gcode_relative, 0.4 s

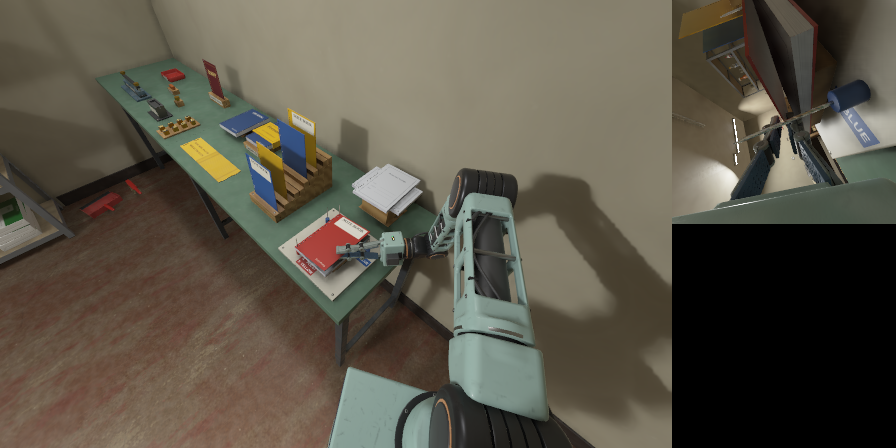R 440 262 75, -28 95 -10, -8 -13 -99, 12. Base. Head 16 50. Camera -6 156 759, 62 18 -77, 28 -96 0

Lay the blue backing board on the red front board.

G91 G1 X-2.8 Y-15.4 Z0.1 A0.0 B0.0 C0.0 S13.0
